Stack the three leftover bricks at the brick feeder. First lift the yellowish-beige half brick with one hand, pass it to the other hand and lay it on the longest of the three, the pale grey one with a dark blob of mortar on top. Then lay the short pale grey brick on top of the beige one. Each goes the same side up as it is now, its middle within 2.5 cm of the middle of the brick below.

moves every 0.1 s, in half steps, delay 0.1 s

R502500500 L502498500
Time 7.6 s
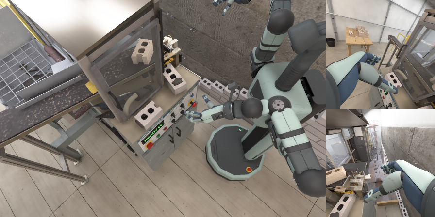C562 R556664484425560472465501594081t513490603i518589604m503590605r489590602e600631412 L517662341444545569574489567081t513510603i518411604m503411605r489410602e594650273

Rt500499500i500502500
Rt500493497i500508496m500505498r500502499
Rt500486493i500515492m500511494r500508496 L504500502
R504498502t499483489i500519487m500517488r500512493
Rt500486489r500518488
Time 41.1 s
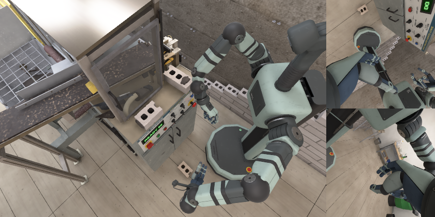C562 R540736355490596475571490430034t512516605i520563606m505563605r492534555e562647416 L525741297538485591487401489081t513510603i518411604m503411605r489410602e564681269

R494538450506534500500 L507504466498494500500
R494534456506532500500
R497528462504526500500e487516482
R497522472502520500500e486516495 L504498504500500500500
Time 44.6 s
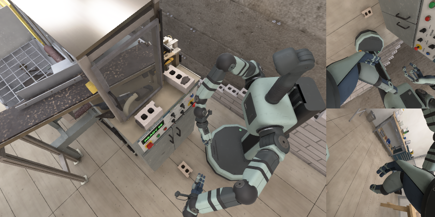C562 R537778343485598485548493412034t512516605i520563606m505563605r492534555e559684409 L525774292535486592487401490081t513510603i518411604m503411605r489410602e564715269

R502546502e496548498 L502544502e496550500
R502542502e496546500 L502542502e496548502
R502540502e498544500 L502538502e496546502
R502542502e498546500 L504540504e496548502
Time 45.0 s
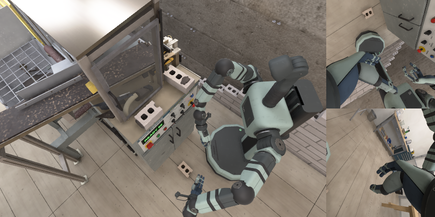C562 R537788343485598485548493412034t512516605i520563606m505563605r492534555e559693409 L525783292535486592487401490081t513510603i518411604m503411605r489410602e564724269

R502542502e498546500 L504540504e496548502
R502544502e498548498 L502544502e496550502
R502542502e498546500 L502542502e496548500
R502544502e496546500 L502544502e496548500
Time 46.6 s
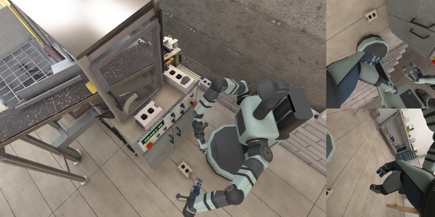C562 R537825344485598485548493412034t512516605i520563606m505563605r492534555e559731409 L525821292535486592487401490081t513510603i518411604m503411605r489410602e564762269

R502544502e498546498 L502542502e498548500
R502542502e498546500 L504542502e496548500
R502542500e498546500 L502542502e496548502
R502542502e498546500 L502542502e496548502
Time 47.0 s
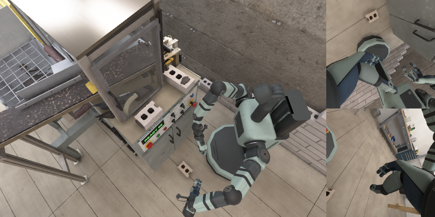C562 R537834344485598485548493412034t512516605i520563606m505563605r492534555e559740409 L526830292535486592487401490081t513510603i518411604m503411605r489410602e564771269

R500540502e498546500 L502540502e498548502
R500536502e500544502 L502536502e498544502
R502530500e502538502 L502528502e500538502
R502524502e502530500 L502522502e498532502
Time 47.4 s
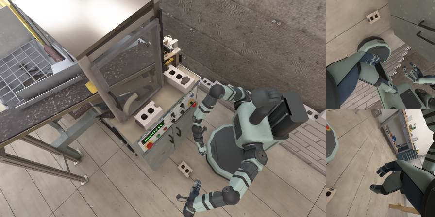C562 R537843344485598485548493412034t512516605i520563606m505563605r492534555e560749409 L525838293535486592487401490081t513510603i518411604m503411605r489410602e565779269

R502516502e498520500 L502516502e498522500
R502510502e496512500 L502510502e496516500
Le496510500
hold
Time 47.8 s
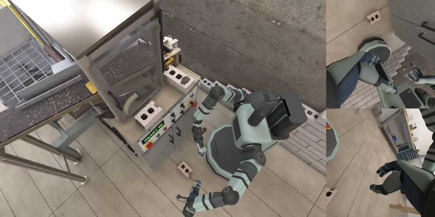C562 R537846344485598484548493412034t512516605i520563606m505563605r492534555e560751409 L526842293535486592487401490081t513510603i518411604m503411605r489410602e565782269

hold
hold
R500502502 L502500502
R500506502 L502506502
R502514502e498516498 L502512502e496520502
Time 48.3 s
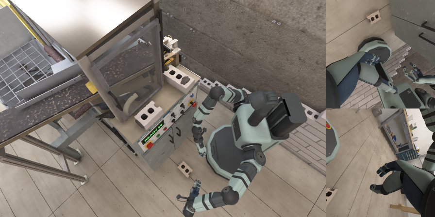C562 R537846344485598485548493412034t512516605i520563606m505563605r492534555e559752409 L526842293535486592487401490081t513510603i518411604m503411605r489410602e565782269

R502520500e500526498 L500520500e498528502
R502526500e500532500 L500526500e498534500
R500532500e498536500 L502532502e498538500
R502540502e498542500 L502538502e496544502
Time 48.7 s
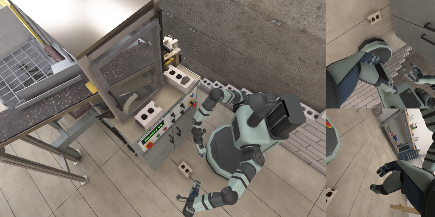C562 R537852343485598485548493412034t512516605i520563606m505563605r492534555e560758409 L525848292535486592487401490081t513510603i518411604m503411605r489410602e565788269

R502546502e496546498 L502544502e496548502
R502550502e494550496 L502550502e496552500
R500550502e494550496 L502550502e496552500
R500546502e496548498 L502546502e496552500
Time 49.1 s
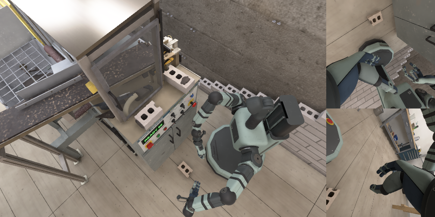C562 R537863344485598485548493412034t512516605i520563606m505563605r492534555e559768408 L526858293535486592487401490081t513510603i518411604m503411605r489410602e564798269

R502544502e496548500 L502544502e496550500
R502542502e498546500 L502542502e498548500
R502542500e498546500 L502540500e498548500
R500546500e498548498 L502544500e496550500
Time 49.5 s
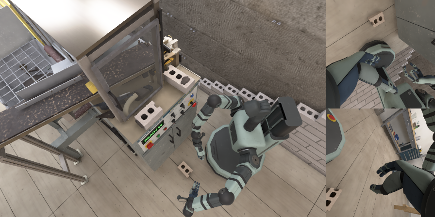C562 R537873344485598485548493412034t512516605i520563606m505563605r492534555e559777409 L526868293535486592487401490081t513510603i518411604m503411605r489410602e564808269

R500542500e498546500 L500542502e496548502
R500542502e498546500 L500542502e496548500
R502544502e498546500 L502542502e498548500
R502542502e498546500 L502542500e498548500
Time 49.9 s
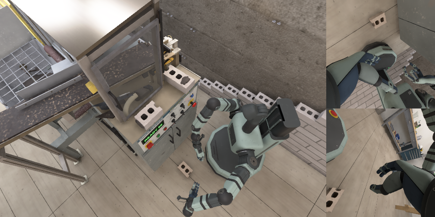C562 R537882344485598485548493412034t512516605i520563606m505563605r492534555e559787409 L526878293535486592487401490081t513510603i518411604m503411605r489410602e564818269

R502544500e498546498 L502542500e498548500
R500542500e498544500 L502540502e498546500
R500540502e498544500 L502540502e498546500
R502542502e498544500 L500542502e496548502
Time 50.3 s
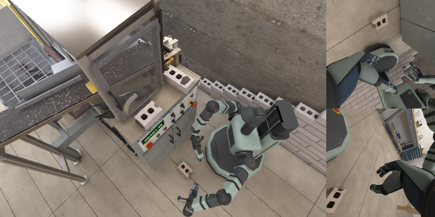C562 R537890344485598485548493412034t512516605i520563606m505563605r492534555e559794408 L526886293535486592487401490081t513510603i518411604m503411605r489410602e564825269

R502542502e498544500 L500542500e496548502
R502540500e498544500 L502540502e498546500
R500542500e498544498 L502542502e498546500
R500542502e498544498 L502540502e498546500
